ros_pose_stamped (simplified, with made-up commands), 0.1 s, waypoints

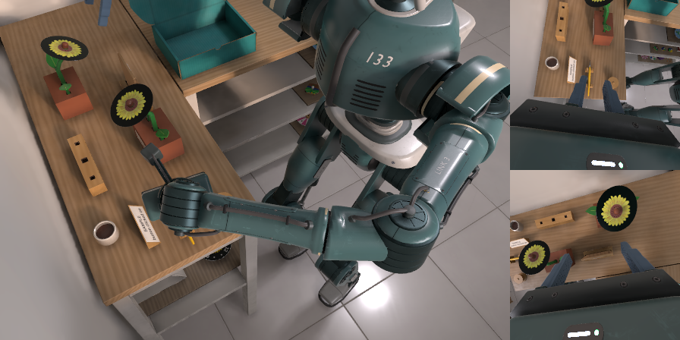R 395 -582 1113, 40 -6 -91, -13 -99 1, 90. L 514 -45 1067, -18 -63 -76, -96 27 0, 30. Base. Camera 660 388 1755, -35 -45 -82, -78 62 0
right_pose: {position: {x: 0.3951, y: -0.5816, z: 1.1129}, orientation: {x: 0.976, y: -0.065, z: 0.206, w: 0.019}}
right_gripper: {position: 0.0904}
left_pose: {position: {x: 0.5137, y: -0.0448, z: 1.0675}, orientation: {x: 0.566, y: -0.747, z: 0.210, w: 0.278}}
left_gripper: {position: 0.0302}
base: {forward: 0.0000, left: 0.0000, turn_left: 0.000}

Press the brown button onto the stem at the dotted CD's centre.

right_pose: {position: {x: 0.3913, y: -0.5766, z: 1.1179}, orientation: {x: 0.976, y: -0.065, z: 0.205, w: 0.016}}
right_gripper: {position: 0.1099}
left_pose: {position: {x: 0.5140, y: -0.0452, z: 1.0663}, orientation: {x: 0.566, y: -0.748, z: 0.209, w: 0.276}}
